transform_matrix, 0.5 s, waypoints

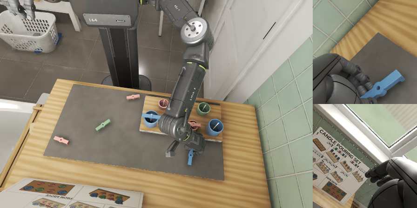R 492 -25 508, 10 -6 -99, 97 -23 11, 81, tips 13 -10 103, 18 89 104, 3 90 105, -11 90 102, -24 88 86. L 651 337 36, 0 1 -100, -21 -98 0, 9, tips 12 -29 104, 20 -51 105, 6 -51 105, -8 -33 52, -17 -33 47. Base. Camera 822 157 713, -48 7 -87, 3 100 6
right matrix: 0.239 0.966 0.101 0.492 0.971 -0.235 -0.055 -0.025 -0.029 0.112 -0.993 0.508; gripper: 0.081; thumb: 0.013 -0.010 0.103; index: 0.018 0.089 0.104; middle: 0.003 0.090 0.105; ring: -0.011 0.090 0.102; little: -0.024 0.088 0.086
left matrix: 0.977 -0.213 -0.001 0.651 -0.213 -0.977 0.005 0.337 -0.002 -0.005 -1.000 0.036; gripper: 0.009; thumb: 0.012 -0.029 0.104; index: 0.020 -0.051 0.105; middle: 0.006 -0.051 0.105; ring: -0.008 -0.033 0.052; little: -0.017 -0.033 0.047
base: 0.000 0.000 0.000

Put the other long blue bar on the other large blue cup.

right matrix: 0.239 0.966 0.102 0.492 0.971 -0.235 -0.055 -0.026 -0.030 0.112 -0.993 0.508
left matrix: 0.718 -0.696 0.001 0.620 -0.696 -0.718 -0.002 0.382 0.002 0.001 -1.000 0.099; gripper: 0.000; thumb: 0.013 -0.038 0.101; index: 0.019 -0.047 0.104; middle: 0.005 -0.048 0.104; ring: -0.008 -0.034 0.049; little: -0.017 -0.034 0.044
base: 0.000 -0.001 0.001
